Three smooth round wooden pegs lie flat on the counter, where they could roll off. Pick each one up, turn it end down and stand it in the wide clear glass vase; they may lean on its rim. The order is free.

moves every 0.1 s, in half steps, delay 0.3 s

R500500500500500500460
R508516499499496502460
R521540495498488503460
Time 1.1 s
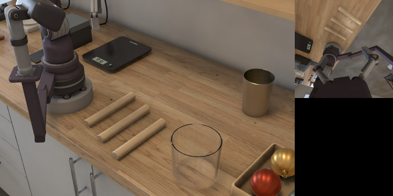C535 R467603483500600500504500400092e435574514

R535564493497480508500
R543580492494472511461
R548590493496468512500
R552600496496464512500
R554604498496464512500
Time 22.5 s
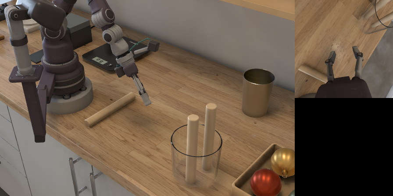C535 R493657479539589475516467407050e456581516

R456534600497454568500
R459534592497454565500
R462532581498460556500
R469530569500468547500
R479522549501478533500
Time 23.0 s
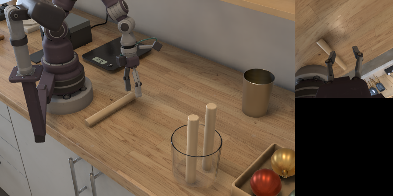C535 R484664500502598480556482419050e456582526

R489516529500486520500
R495508514
hold
hold
hold
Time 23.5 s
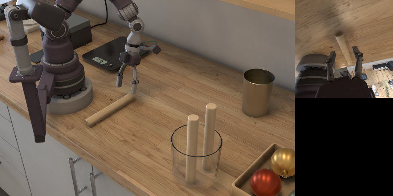C535 R479669512480595477573499432050e461587533

R495520496
R492538491e520524510
R488550489
R490550487
R492538491
R495524494
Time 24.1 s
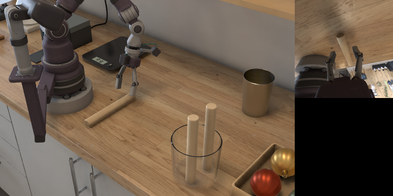C535 R479672512479595477574500432050e462589533

R497512498
hold
hold
hold
R500500500500500500460
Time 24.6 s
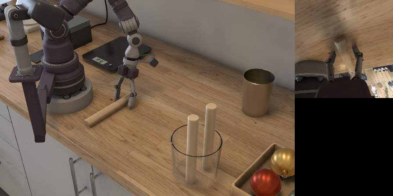C535 R477679510479595477574500432050e466594534

R500500500500500500460
R500500500500500500460
hold
R500500500500500500460
R500500500500500500462
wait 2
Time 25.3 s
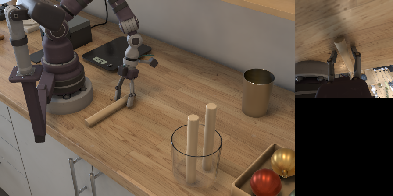C535 R477680510479595477574500432038e466594534

hold
hold
R500496500
R500476500501502498500
R502452497501504496500
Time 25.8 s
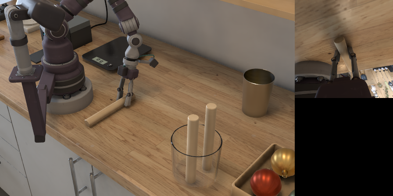C535 R477680510479595477574500432023e466594534

R510434483501512486500
R521424465500520473500
R529420447501530458500
R537416433502538447500
R545414422502542440500
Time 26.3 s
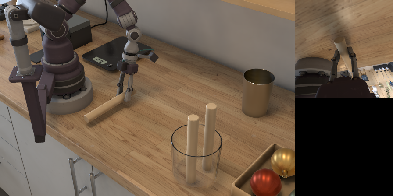C535 R478674509481596478572498431023e463589533

R551412414502544437500
R553412408500546436500
R554412403500546436500
R554410403500546436500
R555410402502546434500
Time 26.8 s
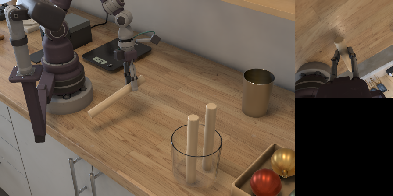C535 R485657496511598481548478415023e450578524

R556410400502546434500
R556412400502546434500
R556414400502546434500
R555416402502546434500
R554420403502546434500
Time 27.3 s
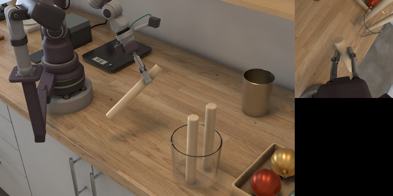C535 R496639477546585473506467406023e444576517

R553424405503546435500
R552434409503546435500
R551446414502546437500
R547466423502540444500
R540484433500532453500
